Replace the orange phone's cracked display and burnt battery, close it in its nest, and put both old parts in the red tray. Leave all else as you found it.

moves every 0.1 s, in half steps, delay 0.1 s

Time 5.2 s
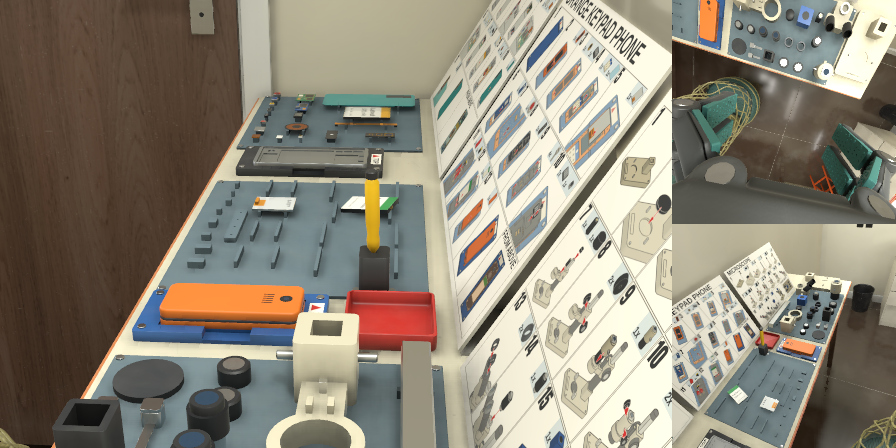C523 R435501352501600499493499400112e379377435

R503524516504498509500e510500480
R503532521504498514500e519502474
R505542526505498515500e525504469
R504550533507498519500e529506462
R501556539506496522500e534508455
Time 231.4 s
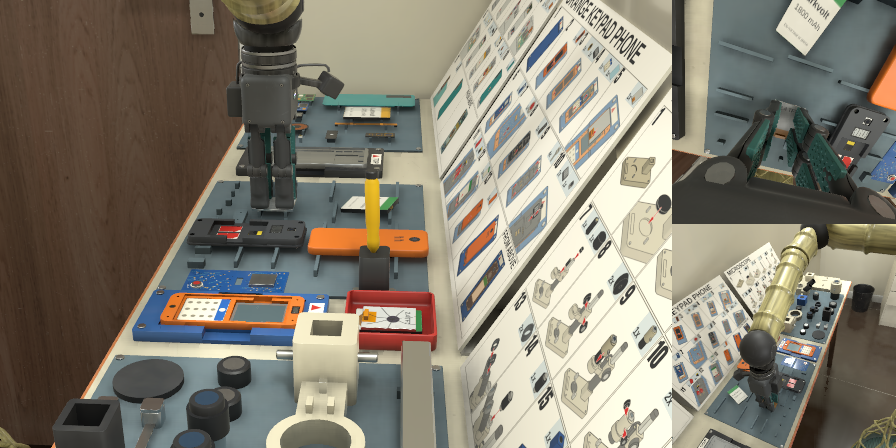C523 R482593499502600500493500400014e474502384

R500502500498500501494
hold
hold
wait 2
R500498500
R502492499
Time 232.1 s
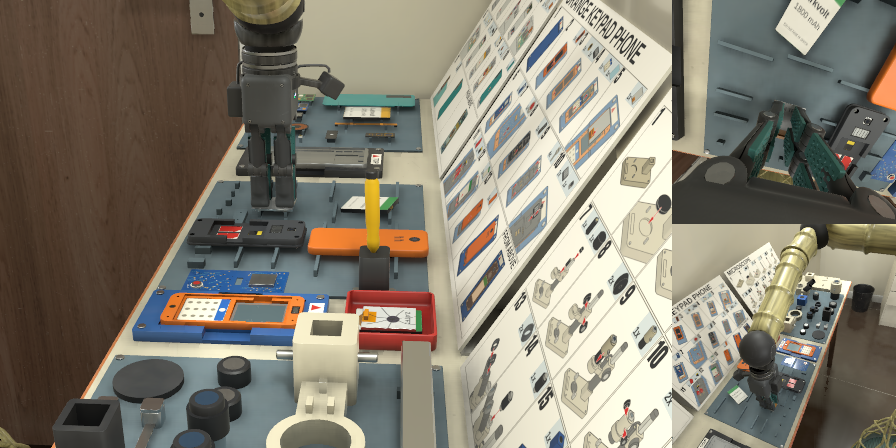C523 R482593499501600500493500400013e474502384

R502484499
R500478496
R499476483e494488477
R499476470e493490466
R500482452e484488452
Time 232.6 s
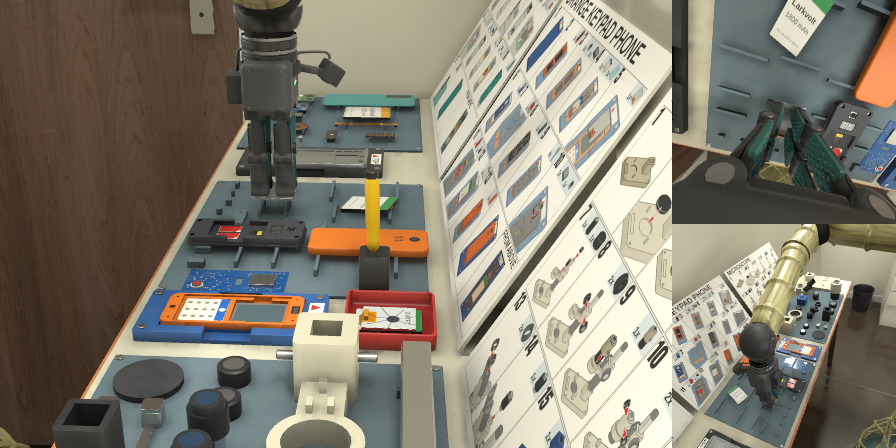C523 R483589497501600499493499400013e474499382

R502486437e479490439
R501490420e470488421
R501496407e463490416
R500498401e457492412
R500500399e453496412
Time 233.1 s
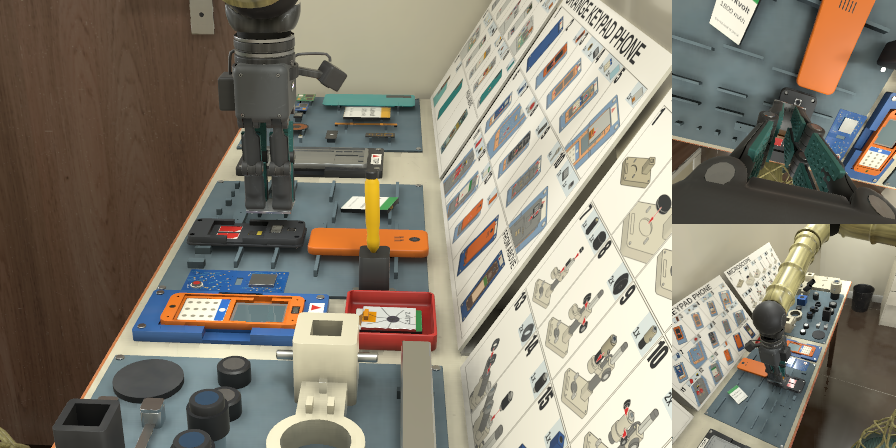C523 R483586476502600500493500400013e467495364

R502496400e449490413
R500498401e446490417
R500500401e443496419
R502504404e441502426
R501512416
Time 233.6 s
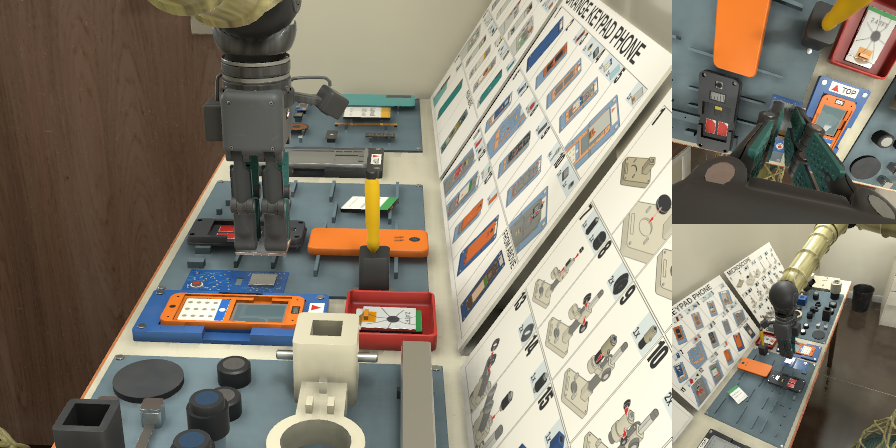C523 R483586448501600500493500400013e452494339

R499514430
R501512449
R501516464
R502512479e488510484
R500508491
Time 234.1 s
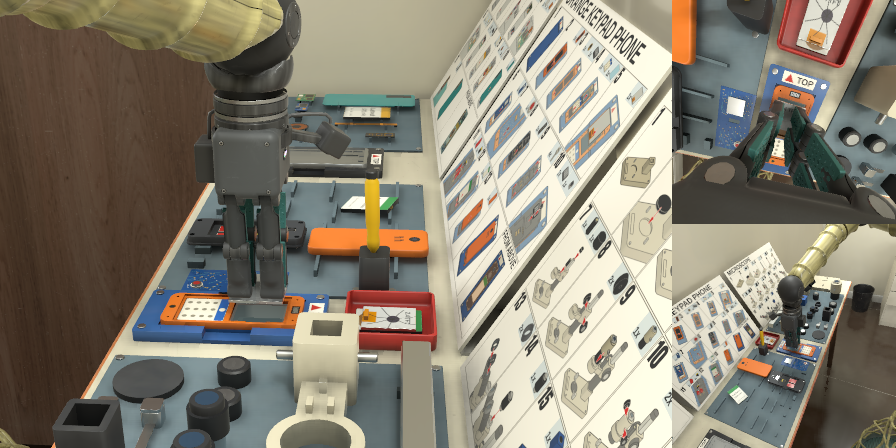C523 R484590432501600499493499400013e441495327

R499506498
hold
hold
hold
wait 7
R499504503
